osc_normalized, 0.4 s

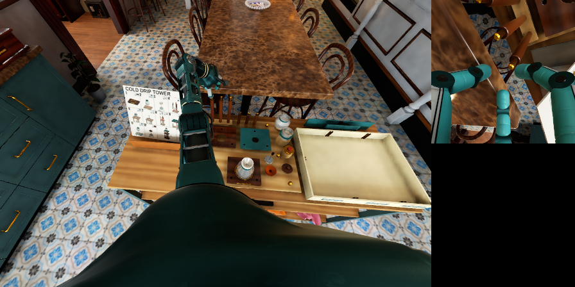R 741 -117 278, 29 -18 -94, -27 93 -26, 36, tips 0 -26 152, 23 13 152, -22 13 152. Base. Head -11 59. Camera 97 -13 824, 51 -10 -85, -19 -98 0

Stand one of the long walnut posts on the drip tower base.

[-0.009, -0.006, -0.179, 0.000, 0.000, 0.000, 0.51, 0.000, 0.000, 0.000, 0.000, 0.000, 0.000, 0.000, 0.000, 0.000, 0.000, 0.000, 0.000, 0.000, 0.000]
